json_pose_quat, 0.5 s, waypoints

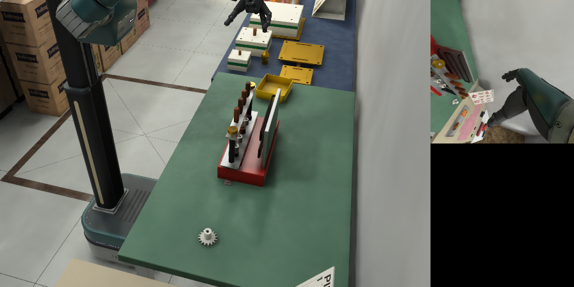R 515 21 404, -1 -86 -50, 100 -1 -1, 96, tips 15 -12 123, 23 106 124, 6 106 125, -10 40 66, -21 39 59. Base. Camera 733 -1131 918, -20 74 -65, 96 27 1
{"arm": {"position": [0.515, 0.021, 0.404], "rotation": [0.348, 0.615, 0.611, -0.357], "gripper": 0.096, "thumb": [0.015, -0.012, 0.123], "index": [0.023, 0.106, 0.124], "middle": [0.006, 0.106, 0.125], "ring": [-0.010, 0.040, 0.066], "little": [-0.021, 0.039, 0.059]}, "base": [0.000, 0.000, 0.000]}

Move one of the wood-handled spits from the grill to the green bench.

{"arm": {"position": [0.517, 0.020, 0.290], "rotation": [0.359, 0.609, 0.606, -0.364], "index": [0.023, 0.104, 0.125], "ring": [-0.010, 0.039, 0.067]}}
